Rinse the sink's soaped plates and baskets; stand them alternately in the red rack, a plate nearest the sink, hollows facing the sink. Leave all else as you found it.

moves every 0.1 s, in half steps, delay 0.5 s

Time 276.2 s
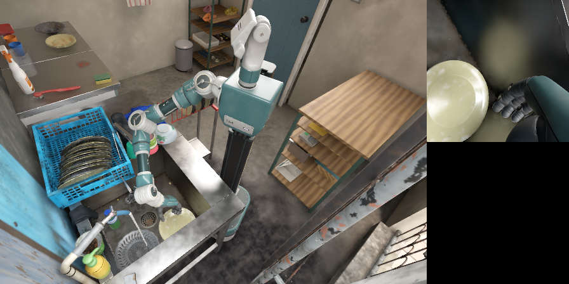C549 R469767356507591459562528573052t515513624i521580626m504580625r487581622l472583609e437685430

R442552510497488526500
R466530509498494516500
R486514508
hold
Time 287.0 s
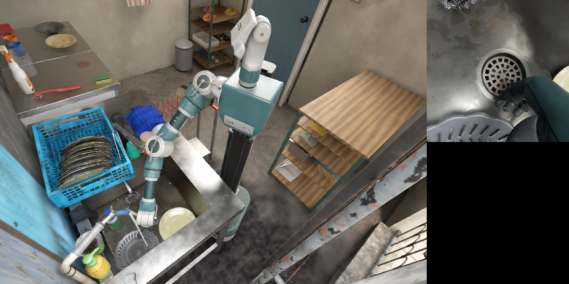C549 R437805351472586458523548584063t515511624i521588626m504589625r487590622l470566611e459697407

R500482498500498504500l502495499
R500478498496496506500l502495498
R502478496494494508500
R500476496490492508500
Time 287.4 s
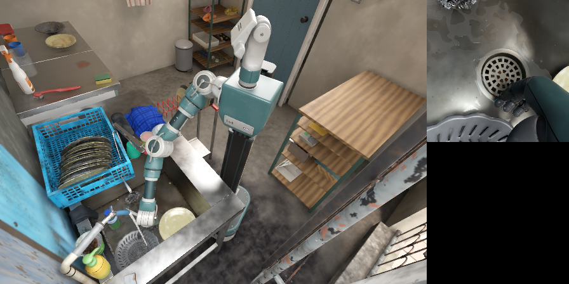C549 R437805351472586458523548584063t515511624i521588626m504589625r487590622l472559610e459697407

R500476494486486506500
R500476494484480506500l501499499
R500478492480474505500
R502478490476466503500
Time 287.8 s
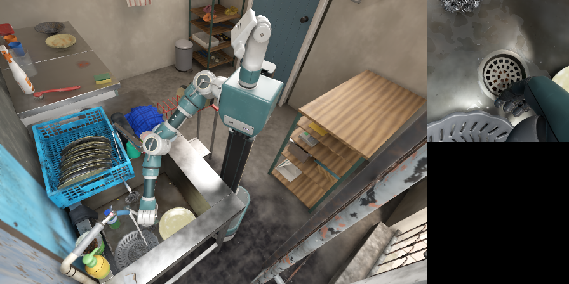C549 R437802350470585456520550584063t515511624i521588626m504589625r487590622l474553608e456696409

R502480492474460503500l500499499
R502484490478466501500l500499499
R502488492484474500500
R502494496492486500500
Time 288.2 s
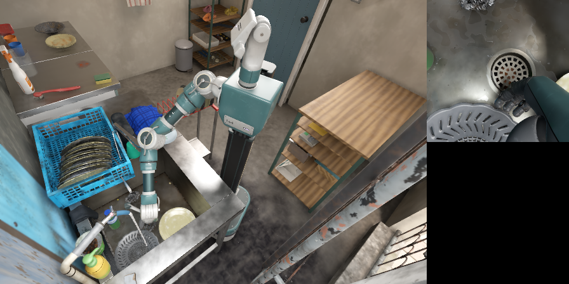C549 R436797348472579445508559580063t515511624i521588626m504590625r487590622l475552607e450693414

hold
R502498500
hold
Rt500502500i500499500m500498500r500498500l497506504
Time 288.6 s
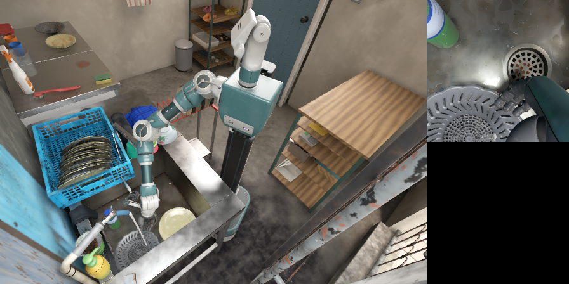C549 R437793346487568428489571569063t515511624i521588626m504590625r487590622l475550606e443690423

Rt500506500i500496500m500495500r500495500l497503504
R504500502
R504502502t500505500i500496500m500495500r500495500l500498500
R504504502500502500500t500505500i500495500m500495500r500495500
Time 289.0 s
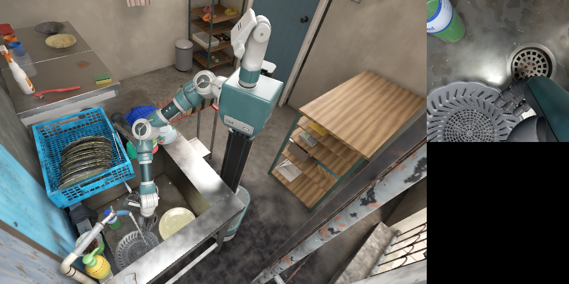C549 R437793345490566426486573567063t515511624i521588626m504590625r487590622l475550606e442689424

R502504500i500495500m500495500r500495500
R504504500500504500500t500504500i500495500m500495500r500495500
R504504502t500504500i500495500m500495500r500495500
R504504502500504500500t500504500i500495500m500495500r500495500
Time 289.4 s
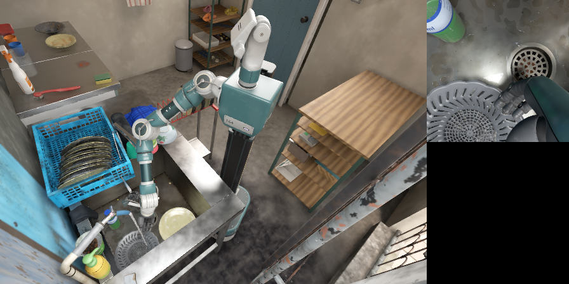C549 R437793345490566426486573567054t515516624i521584626m504585625r487585622l472554610e442689424

R502504502500504502500t500504500i500495500m500495500r500495500
R504504502500504502500t500504500i500494500m500495500r500495500
R504502502502504500500t500504500i500494500m500495500r500495500
R502502502t500504500i500494500m500495500r500495500
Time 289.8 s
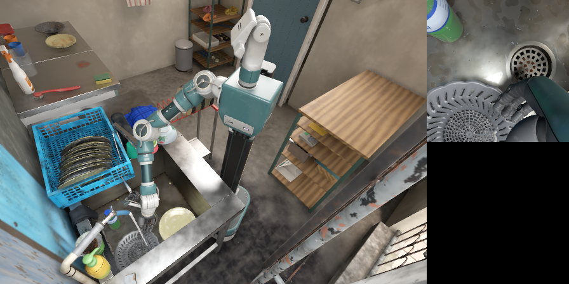C549 R437794345488567426488573568043t515521624i521578626m504579625r487579622l473553609e443690424

R502502500500504500500t500504500i500494500m500495500r500495500
R504504502t500504500i500494500m500495500r500495500
R504504500500504500500t500504500i500494500m500495500r500495500
R502504500t500504500i500494500m500495500r500495500
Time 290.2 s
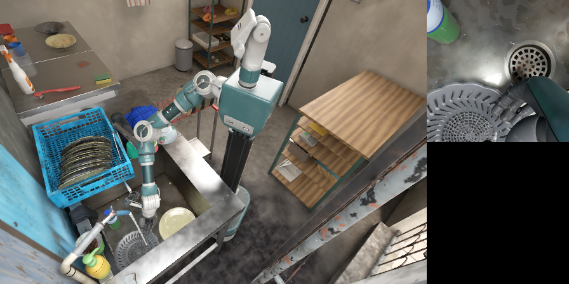C549 R438795346486567427489572568032t515525624i521572626m504573625r488573622l473553609e444691423

R504504500500504500500t499505500i500494500m500495500r500495500
R504504502t499505500i500494500m500495500r500495500
Rt500505500i500494500m500495500r500495500
R502502502502502502500t500505500i500494500m500495500r500495500
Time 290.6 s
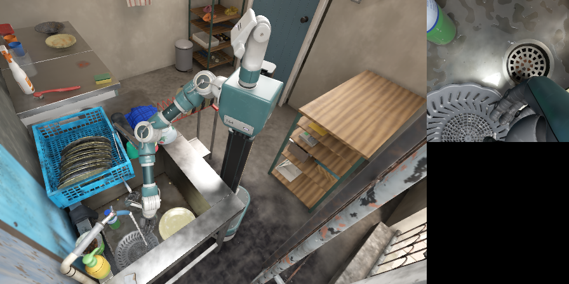C549 R438796346485567427491572569020t515530624i521564626m504567625r488567622l473553609e445692423

Rt500505500i500494500m500495500r500495500
R502500502500502500500t500505500m500494500r500495500
Rt500504500m500494500r500495500
Rt500504499i500497499m500499499r500496500
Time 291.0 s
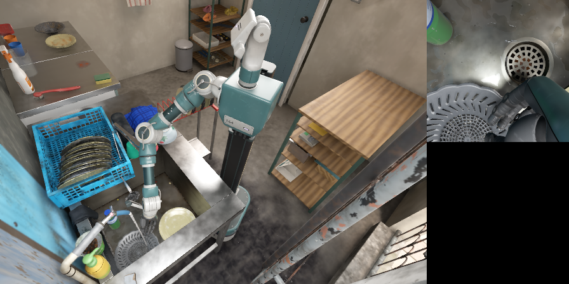C549 R438797346483567428493572569008t515535624i521557626m504560626r488560622l473553609e446693422

Rt501513495i499492497m500498498
Rt502517493i499490496m500497498
R502498500t501510497i500494498m500498500
Rt501503499i500496498m500500501
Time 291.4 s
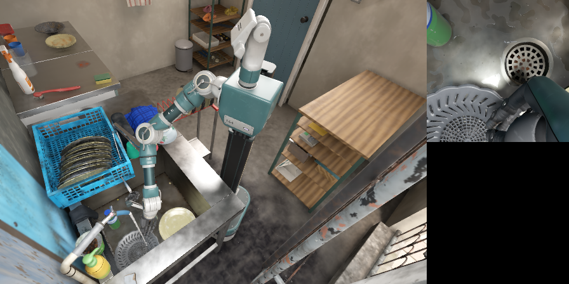C549 R438798346482567428493572569000t515540625i521552626m504554626r487554622l473553609e446693422

Rt501502499i500497499
hold
Rm500500499
hold
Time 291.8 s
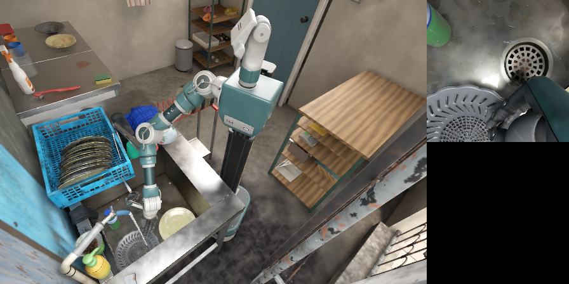C549 R438798346482567428493572569000t514544624i521552626m504552624r487551622l473553609e446693422

hold
hold
R502498502502502500500t501502499i500498499m500501500r500501500l499501501
R500496504506504500500t500489502i501511502m499513503r499512502l497513503
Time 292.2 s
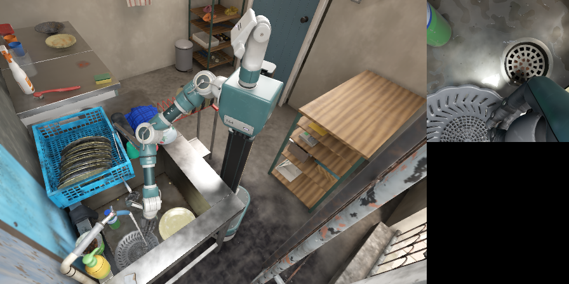C549 R438797346482567428493572569000t514543624i521552626m504552625r487551622l473553609e446693422

R498492504510510500500t500469502i502530502m499528502r499531502l497528502
R498490506514514500500t500461501i500535501m500531501r500533500l500534498
R498490506514516500500t500469499i498524499r501523499l502525496
R498494508514516500500t501484498i498515497m501515498r501512498l502513497
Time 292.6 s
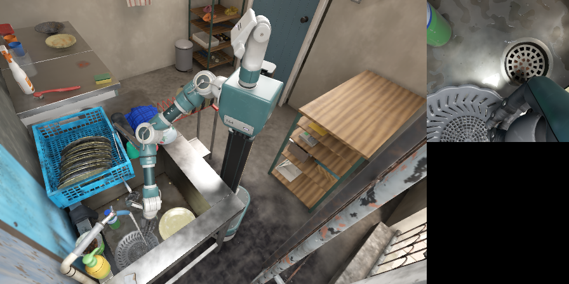C549 R438797346482567428493572569000t514543624i522552626m504552625r487551622l473553609e446693422

R498500508514516498500r500508499l502505499
R502506506514516498500r500506499
R502508504512514498500l501502499
R502508504510512498500
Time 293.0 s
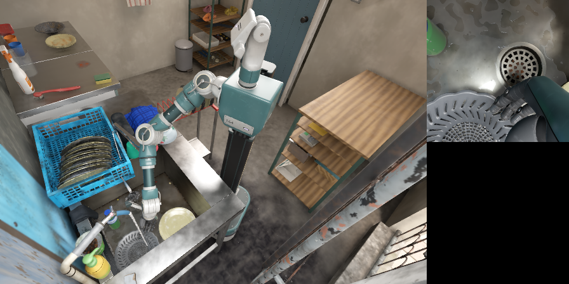C549 R437796347477573436499566575055t514511626i523582628m504581627r487582623l470583611e446692420

R500504504508510498500
R502502502504508500500
R502500502
hold
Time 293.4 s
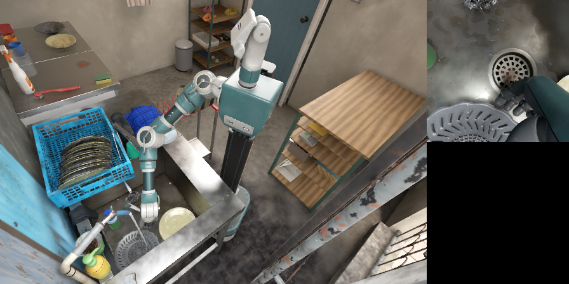C549 R436797349472579446509558581075t515502624i521592625m504592625r487592622l472592608e449693416

hold
hold
hold
hold
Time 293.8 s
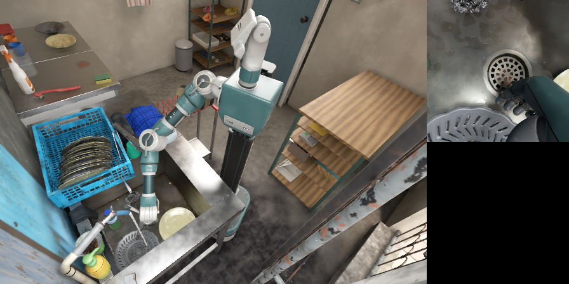C549 R436799349469582452515555582076t515501624i521592625m504592625r487593622l473591608e452694413

hold
hold
hold
hold
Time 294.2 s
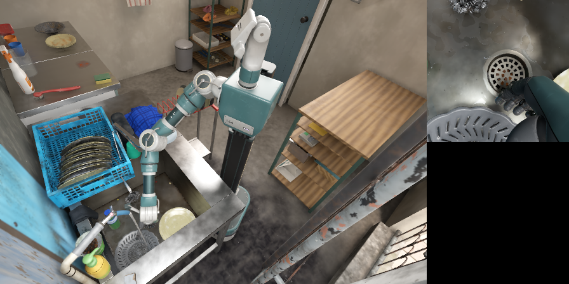C549 R436799350469582452515555582076t515501624i521592625m504592625r487593622l473591608e452694413

hold
R502498502t500506500i500495500m500495500r500495500l499495501
R502496504t500512500i500489500m500489500r500490500l499495501
R502494504502502498500t500505500i500498500m500499500r500494500l499498500
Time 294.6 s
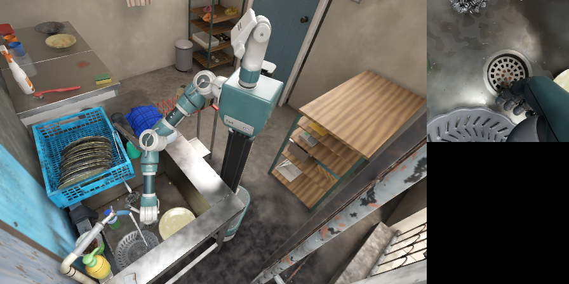C549 R436799350469582451515555582076t515501624i521592625m504592625r487593622l473591608e452694413

R502492506t500515500i500493500m500496500r500494500l500499499
R504490506500504496500t500503500i500497500m500497500l500503498
R504488508t500506500m500497500r500496500l499500498
R504488508502504496500t501517497i500489499m500493499r500498500l499501498
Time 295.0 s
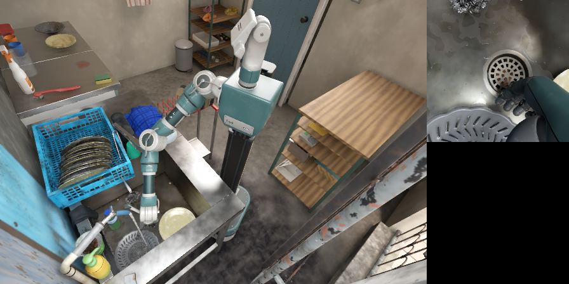C549 R436799350469582451515555582070t515504624i521589625m504589625r487590622l473587610e452694413

R504490506t500501500i500499500m500499500l499503498
R502490506502502498500t499494500i500501500m500499500l500501499
R502490506500502498500
R502492504500502498500
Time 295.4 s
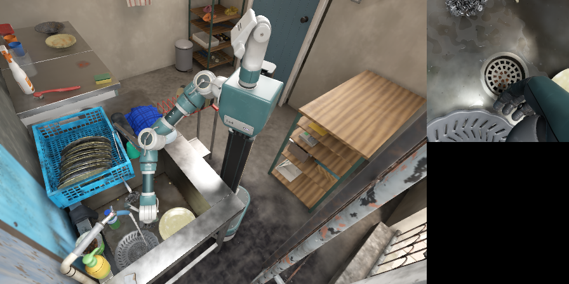C549 R437797351470583453518554582052t515515624i521582625m504583625r487582622l474582611e450693414

R504496504500502498500t500498500
hold
R502498502
hold
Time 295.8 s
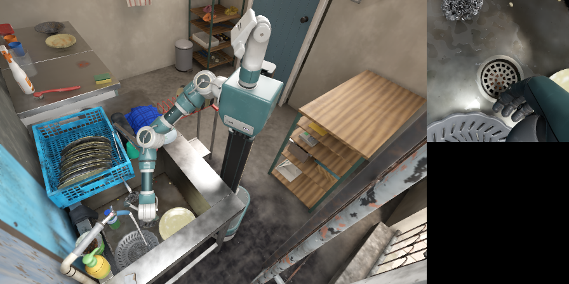C549 R437795352471584454520552583048t515517624i521580625m504581625r487581622l473584609e449692415

hold
R502506500502500500500t500497500i500503500m500502500r500502500l500503500
R502516500504500500500
R504528496506502498500i500502500r500502500l500502500
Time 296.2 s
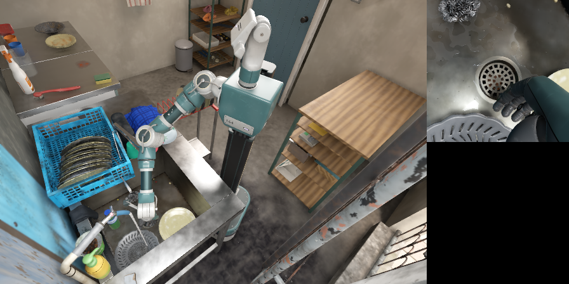C549 R437795353471584454522552582052t515513624i521580625m504581625r487581622l473583609e448692416

R502536494506502498500
R502536494
R500532496502500500500
R500522498
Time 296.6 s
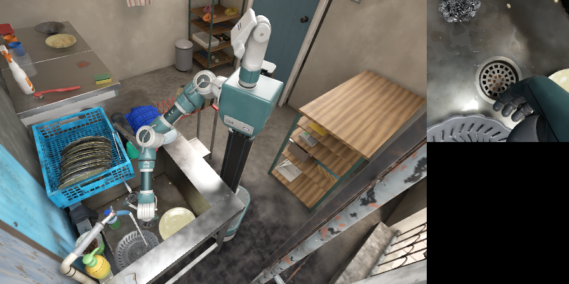C549 R437796353471585455522551583055t514512624i521582625m504582625r487582622l473585609e448692416

R502512498
R502504500
R502500500
hold
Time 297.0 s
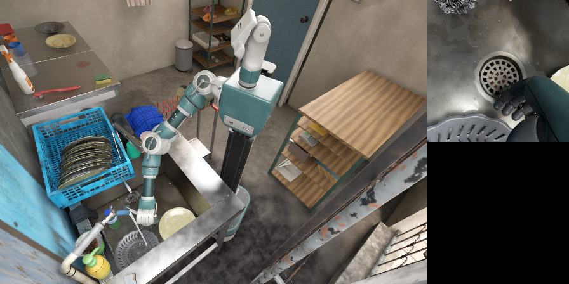C549 R437803351472586458523548584057t514511624i521583625m504583625r487583622l473586609e456696409

hold
hold
hold
hold
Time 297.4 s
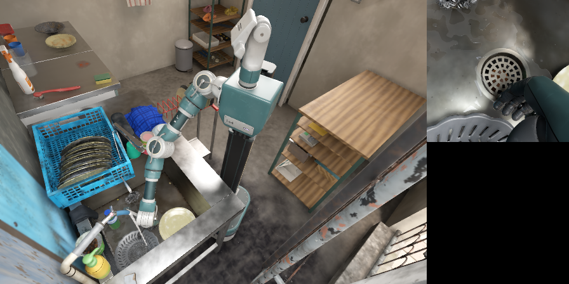C549 R437806351472587459523548585057t514511624i521583625m504583625r487583622l473586609e460697406

hold
hold
hold
hold
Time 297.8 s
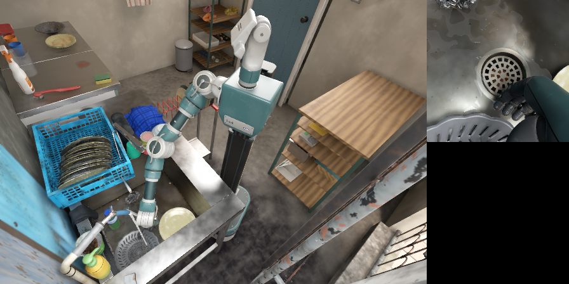C549 R437806351472587459523548585057t514511624i521583625m504583625r487583622l473586609e460697406

hold
hold
hold
hold
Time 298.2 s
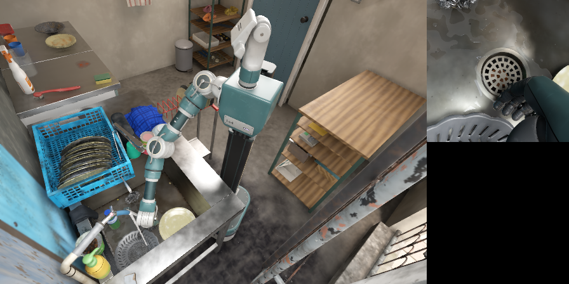C549 R437806351472587459523548585057t514511624i521583625m504583625r487583622l473586609e460697406

hold
hold
hold
hold
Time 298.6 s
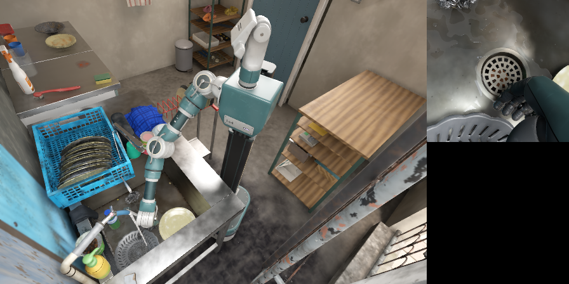C549 R437806351472587459523548585057t514511624i521583625m504583625r487583622l473586609e460697406

hold
hold
hold
hold
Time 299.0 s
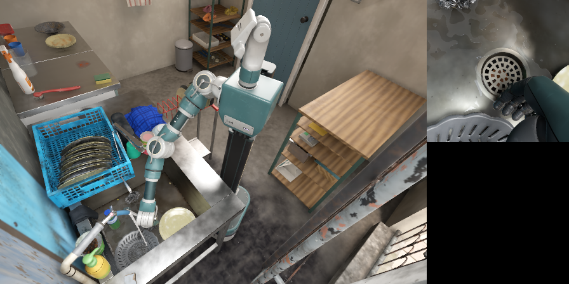C549 R437806351472587459523548585057t514511624i521583625m504583625r487583622l473586609e460697406

hold
hold
hold
hold
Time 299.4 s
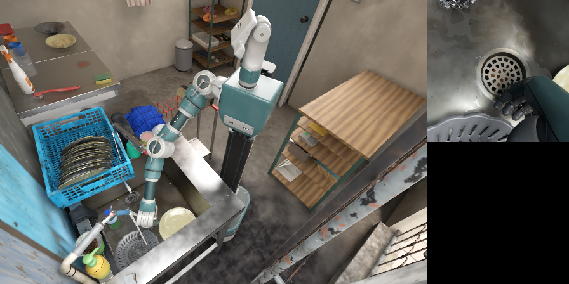C549 R437806351472587459523548585057t514511624i521583625m504583625r487583622l473586609e460697406

hold
Ri500505500m500506500r500506500l499497500
Rl499494501
Rm500506500r500506500l499494501
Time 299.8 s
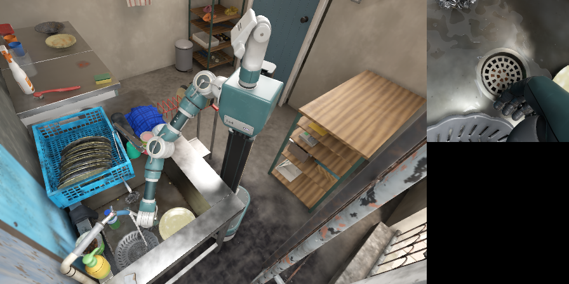C549 R437806351472587459523548585057t514511624i521583625m504583625r487583622l473586609e460697406

Rl499494501
Rl499494501
Rl499494500
Rl500494500
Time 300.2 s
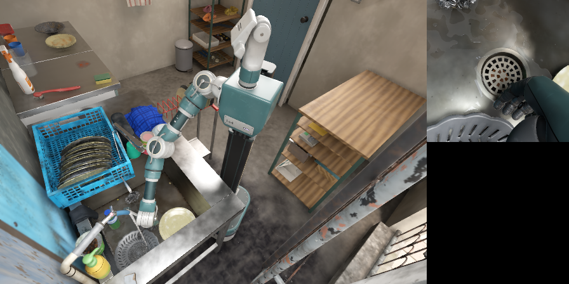C549 R437806351472587459523548585060t514510624i521585625m504585625r487586622l472584609e460697406

Rl500494500
Rl500494500
Rl500494500
Rl500494499
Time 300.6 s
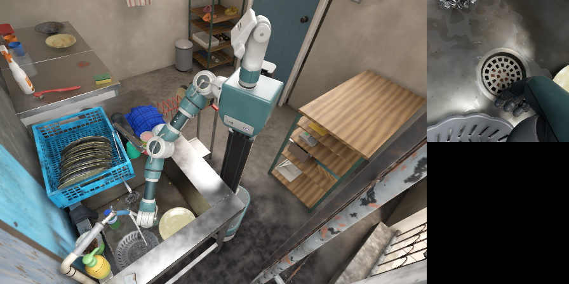C549 R437806351472587459523548585063t514510624i521588625m504589625r487590622l471576610e460697406

Rl501494499
Rl501494499
Rl501495499
R502496500l502495499
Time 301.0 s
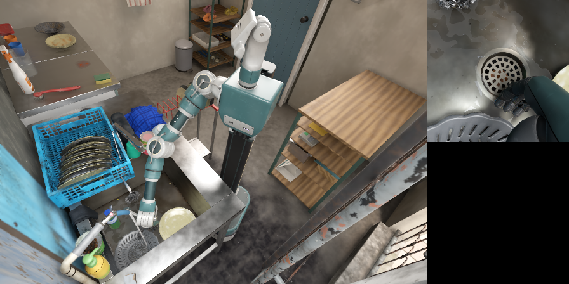C549 R437806351472587459523548585063t514510624i521588625m504589625r487590622l470568610e460697406

R500490500500500502500l502495499
R498484498498498504500l502495499
R498478496496496506500l501495498
R498476494494496508500
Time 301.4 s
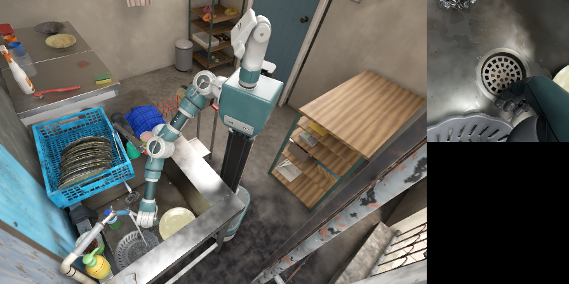C549 R437806351472587459523548585063t514510624i521588625m504589625r487590622l471561609e460697406

R498474492490492508500l501497499
R498474490486488508500
R498476488482482506500
R498478486478476505500
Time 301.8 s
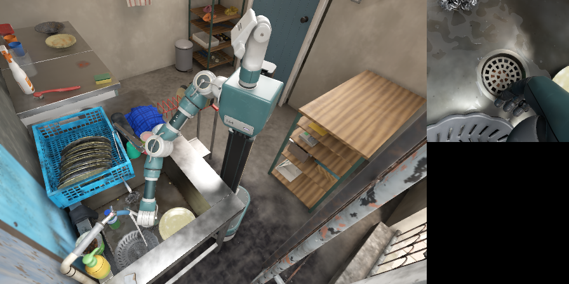C549 R437804351471586458522549585063t514510624i521588625m504589625r487590622l472559609e459697407

R498478484474468503500e461480537
R498478484472462503500l501498500
R498480484476466503500
R500486486482474500500
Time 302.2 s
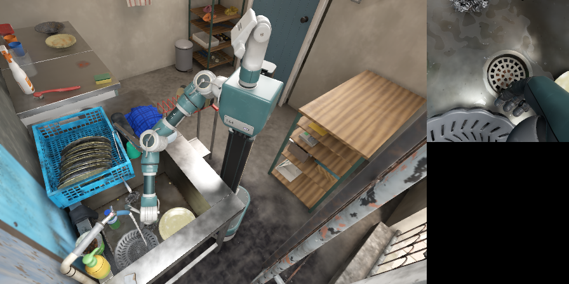C549 R437799350470581450512555582063t514510624i521588625m504589625r487590622l471558609e452694412

R502492490490486500500
hold
Rl501499499
R500498496498500500500
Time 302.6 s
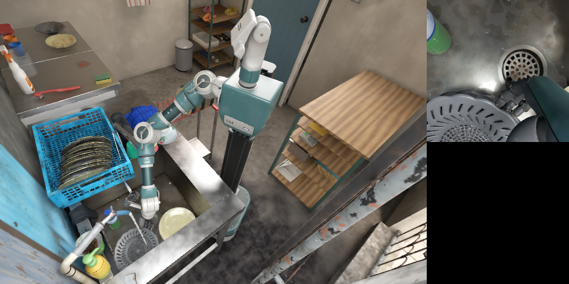C549 R437795347483571431492569572063t514510624i521588625m504590625r487590622l471559609e445691420

Rl501499500
hold
Rt501502500i500499500m500499500r500499500l502500501
Rt501506500i500495500m500495500r500495500
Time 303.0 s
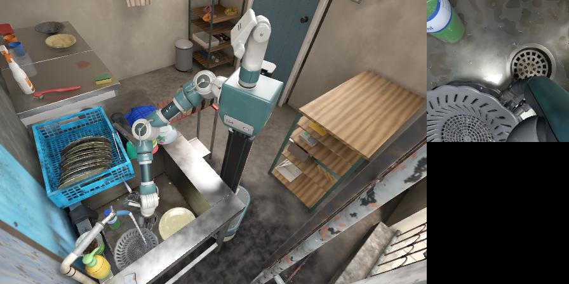C549 R437793346490567426486572568063t514510624i521588625m504590625r487590622l471559609e442689423

R502500496
R502502496498504500500t500505500i500495500m500495500r500495500
Rt500504500i500495500m500495500r500495500
R502502496500504502500t500504500i500495500m500495500r500495500
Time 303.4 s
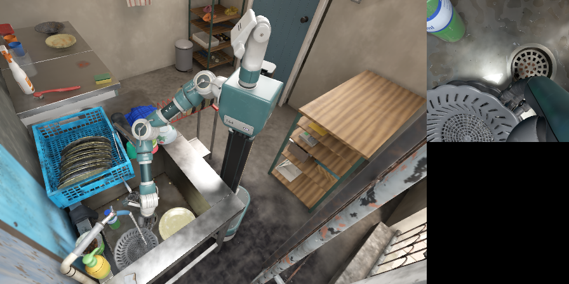C549 R437793345491567426486573567063t514510624i521588625m504590625r487590622l470560609e442689424

R502504496500504502500t500504500i500499500m500495500r500495500
R502504496500506500500t500504500i500501500m500495500r500495500
R502504494m500495500r500495500
R502502494498506502500t500503500m500495500r500495500
